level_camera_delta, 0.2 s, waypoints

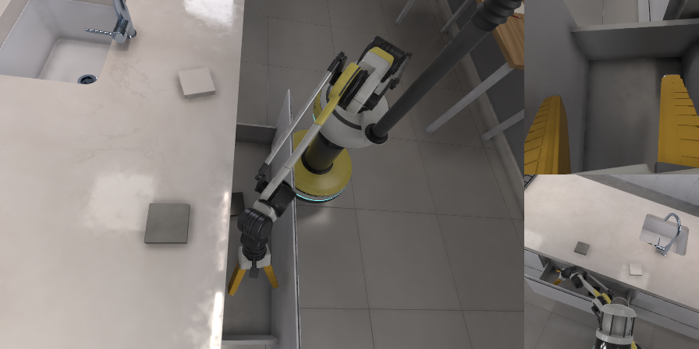R 116 918 38, 9 82 -57, -99 0 -15, 111. Camera 1127, 14 90 42, 99 -15 0

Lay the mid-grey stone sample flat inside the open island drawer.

R499447489499500501500
